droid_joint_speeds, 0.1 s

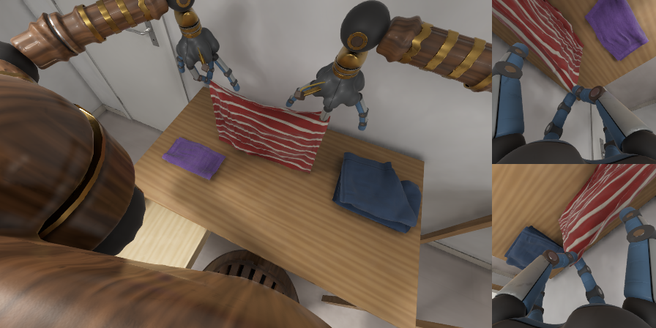R joints 25 92 -86 112 82 -93 86, 628 14 1111, 19 0 -98, 98 0 19, 0, tips 0 -4 176, 116 0 177, 0 10 180, -115 0 177. L joints 76 86 -82 115 83 -90 38, 630 443 1102, 19 0 -98, -98 0 -19, 0, tips 0 8 180, 116 0 177, -3 -10 180, -115 0 177. Torso joints 366. Base. Head 26 59. Camera 98 32 1595, 46 22 -86, 43 -90 0

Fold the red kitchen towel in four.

[-0.04, -0.07, -0.13, -0.16, -0.19, 0.12, -0.11, 1.00, 0.000, 0.000, 0.000, 0.000, 0.000, 0.000, 0.000, 0.000, 0.000, 0.000, 0.000, 0.000, -0.09, -0.06, -0.14, -0.17, -0.13, 0.18, -0.07, 1.00, 0.000, 0.000, 0.000, 0.000, 0.000, 0.000, 0.000, 0.000, 0.000, 0.000, 0.000, 0.000, 0.004, 0.000, 0.000, 0.00, 0.00, 0.00]
